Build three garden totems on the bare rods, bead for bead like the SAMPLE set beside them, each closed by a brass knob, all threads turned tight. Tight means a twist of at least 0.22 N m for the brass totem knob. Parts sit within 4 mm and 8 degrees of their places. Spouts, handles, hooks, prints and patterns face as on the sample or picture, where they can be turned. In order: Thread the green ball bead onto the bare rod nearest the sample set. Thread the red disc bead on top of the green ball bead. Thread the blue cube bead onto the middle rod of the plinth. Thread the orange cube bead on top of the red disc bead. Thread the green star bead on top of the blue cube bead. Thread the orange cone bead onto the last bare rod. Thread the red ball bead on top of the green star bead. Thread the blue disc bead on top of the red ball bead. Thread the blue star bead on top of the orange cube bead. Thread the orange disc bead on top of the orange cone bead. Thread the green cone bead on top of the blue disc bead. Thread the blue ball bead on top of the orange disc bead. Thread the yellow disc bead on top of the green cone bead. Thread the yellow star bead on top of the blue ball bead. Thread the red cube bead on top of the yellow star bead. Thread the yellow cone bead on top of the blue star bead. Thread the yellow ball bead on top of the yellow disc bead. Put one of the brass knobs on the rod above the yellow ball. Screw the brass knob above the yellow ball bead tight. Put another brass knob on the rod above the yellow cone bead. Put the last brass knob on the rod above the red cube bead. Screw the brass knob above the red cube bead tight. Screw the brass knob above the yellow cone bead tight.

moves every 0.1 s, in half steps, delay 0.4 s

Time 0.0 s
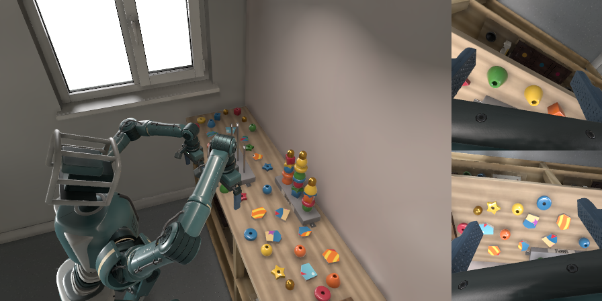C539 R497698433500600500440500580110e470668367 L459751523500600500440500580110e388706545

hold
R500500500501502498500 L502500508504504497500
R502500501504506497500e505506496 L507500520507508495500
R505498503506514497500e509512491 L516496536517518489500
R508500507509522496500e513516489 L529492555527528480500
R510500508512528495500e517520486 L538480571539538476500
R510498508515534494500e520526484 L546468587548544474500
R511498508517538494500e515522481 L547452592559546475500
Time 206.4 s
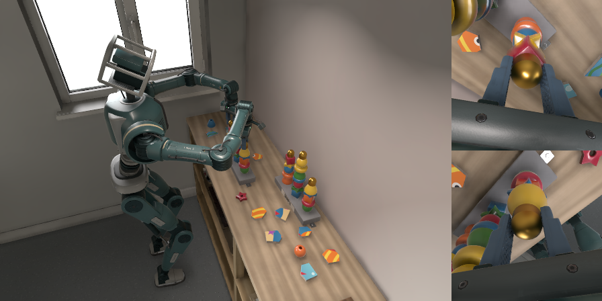C539 R518740555500600500477500403032e492699486 L501742603499600501425499566032e446696652

hold
R500500500500504500518 L501500498500504500518
hold
L500500500500504500500
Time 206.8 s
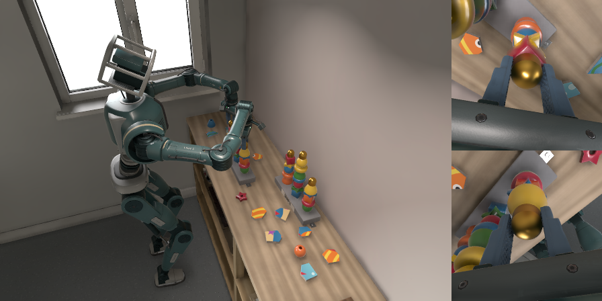C539 R518740555500600499475500403032e492699486 L501742603499600501429499570032e446696652

hold
hold
hold
L500500500
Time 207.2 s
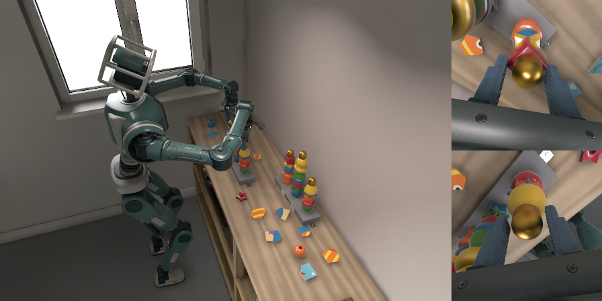C539 R518740555500600500474500404046e492699486 L502742602499600500429499571047e447695652

R500490500 L500490500
R500474500 L498476499
R492452498e499472497 L491454495e502490496
R479438493500500500520e496454491 L480438491500500500520e496468503
R455436482e491442475 L454434484e486452513
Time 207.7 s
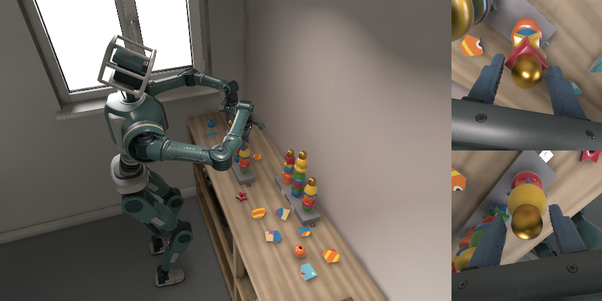C539 R518740555500600499473500404050e492699486 L501742603499600501430499572050e446695652

R431444476e484446462 L432442479e479446522
R421458473e485464460 L421458473e479464521
R426468473 L426468473e481468517
R445480479 L444480481e484470512
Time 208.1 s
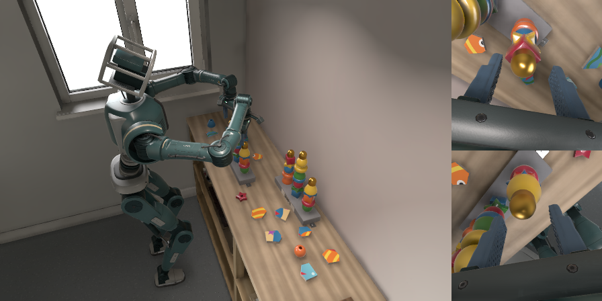C539 R515730554500600500473500404055e492694485 L499732602499600500430499571059e446692652

R466488488 L466488488e486474508
R484494496 L484496496e494486503
Le497494501
hold
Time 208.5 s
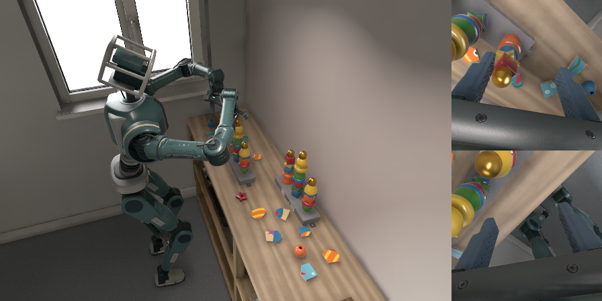C539 R500722548501600500473500404070e489685478 L483723596500600501430499572070e442683656

L500500500
hold
hold
hold
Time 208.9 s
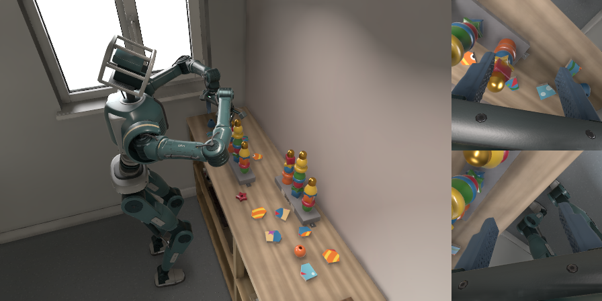C539 R497720548500600499473500404070e488685476 L480722596499600501430499571070e440679657

hold
hold
hold
hold
